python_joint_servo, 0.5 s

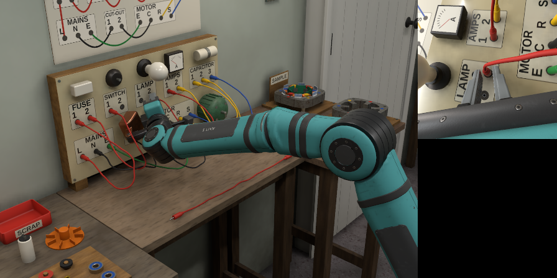R joints 16 27 82 -124 52 21, 988 -424 202, 51 -83 21, -13 -32 -94, 19. Base. Camera 294 852 723, 34 -84 -41, -93 -37 -3
arm.servo_j([0.285, 0.472, 1.433, -2.160, 0.910, 0.359])
arm.gripper.move(0.019)
base.move(0.000, 0.000, 0.000)

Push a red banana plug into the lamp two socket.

arm.servo_j([0.275, 0.416, 1.494, -2.112, 0.878, 0.334])
